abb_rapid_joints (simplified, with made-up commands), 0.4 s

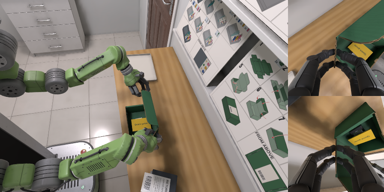R joints 0 -8 60 70 58 -109 -93, 614 -102 148, 49 39 -78, -68 73 -7, 0, tips 18 -5 146, 18 7 145, -18 6 145, -18 -6 146. L joints 6 -13 76 53 60 -105 76, 619 142 148, 48 -40 -78, -70 -71 -7, 0, tips 18 5 145, 18 -7 145, -18 -8 146, -18 4 145. Torso joints 631. Base. Camera 489 -375 862, 14 57 -81, 98 -19 4
T_ROB_R: MoveAbsJ [0.2,-8.3,60.0,70.0,57.8,-108.8,-93.2], v10, fine, tool0;
T_ROB_R: g_MoveTo 0.0;
T_ROB_R: Set_thumb [18.4,-5.4,145.9];
T_ROB_R: Set_index [18.4,6.7,145.4];
T_ROB_R: Set_middle [-18.4,5.9,145.4];
T_ROB_R: Set_ring [-18.4,-6.5,145.9];
T_ROB_L: MoveAbsJ [6.1,-13.3,75.7,53.1,59.6,-104.7,76.2], v10, fine, tool0;
T_ROB_L: g_MoveTo 0.0;
T_ROB_L: Set_thumb [18.3,5.4,145.0];
T_ROB_L: Set_index [18.4,-7.0,145.3];
T_ROB_L: Set_middle [-18.4,-8.1,145.8];
T_ROB_L: Set_ring [-18.4,4.1,145.3];
Set_torso [630.9];
Set_base [0.0,0.0,0.0];

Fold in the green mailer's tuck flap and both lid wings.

T_ROB_R: MoveAbsJ [-18.8,-22.8,57.3,85.4,12.2,-86.3,-51.4], v200, fine, tool0;
T_ROB_R: Set_thumb [18.4,20.4,129.7];
T_ROB_R: Set_index [18.4,-29.8,119.4];
T_ROB_R: Set_middle [-18.4,-29.6,119.3];
T_ROB_R: Set_ring [-18.4,25.8,124.5];
T_ROB_L: MoveAbsJ [-10.9,-35.3,75.8,73.2,16.0,-76.5,116.9], v300, fine, tool0;
T_ROB_L: Set_thumb [18.4,-17.9,130.0];
T_ROB_L: Set_index [18.4,26.2,122.2];
T_ROB_L: Set_middle [-18.4,28.9,120.1];
T_ROB_L: Set_ring [-18.4,-30.0,121.0];
